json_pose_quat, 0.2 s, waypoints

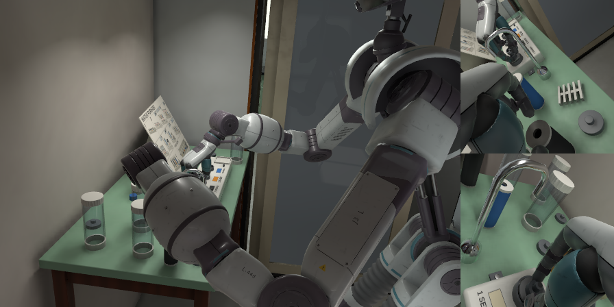R 623 -166 76, 3 3 -100, 71 70 4, 7, tips 22 39 153, 24 78 155, 9 55 79. L 602 158 111, 0 0 -100, 1 100 0, 28, tips 24 -25 134, 24 -91 135, 9 -54 93. Base. Camera 315 1028 663, 15 -93 -34, -98 -18 6
{"right": {"position": [0.623, -0.166, 0.076], "rotation": [0.009, 0.384, 0.923, 0.018], "gripper": 0.007, "thumb": [0.022, 0.039, 0.153], "index": [0.024, 0.078, 0.155], "middle": [0.009, 0.055, 0.079]}, "left": {"position": [0.602, 0.158, 0.111], "rotation": [0.002, 0.003, 1.000, 0.000], "gripper": 0.028, "thumb": [0.024, -0.025, 0.134], "index": [0.024, -0.091, 0.135], "middle": [0.009, -0.054, 0.093]}, "base": [0.000, 0.000, 0.000]}

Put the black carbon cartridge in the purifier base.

{"right": {"position": [0.623, -0.166, 0.077], "gripper": 0.008, "thumb": [0.022, 0.038, 0.153], "index": [0.023, 0.079, 0.155], "middle": [0.009, 0.055, 0.080]}, "left": {"position": [0.603, 0.159, 0.096], "gripper": 0.016, "thumb": [0.024, -0.035, 0.133], "index": [0.025, -0.086, 0.135], "middle": [0.009, -0.054, 0.092]}}
